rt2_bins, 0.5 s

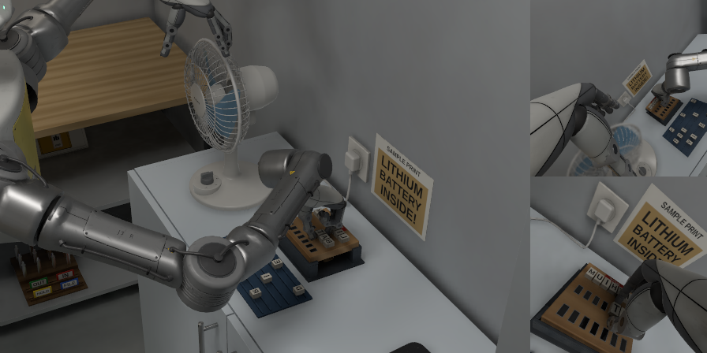R 711 -5 872, 0 1 -100, 95 30 0, 13, tips 15 30 134, 16 70 135, 7 47 74, -11 46 65. L 464 144 1248, 0 0 -100, -100 0 0, 104, tips 9 10 133, 25 -112 135, 6 -113 135, -11 -113 131. Base. Camera 355 -1420 1990, 13 82 -56, 99 -16 1

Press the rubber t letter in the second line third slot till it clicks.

0 120 126 140 128 128 128 213 128 129 128 128 129 128 128 127 131 128 126 132 128 128 128 128 128 128 0 128 128 128 128 128 128 128 128 128 128 128 128 128 128 128
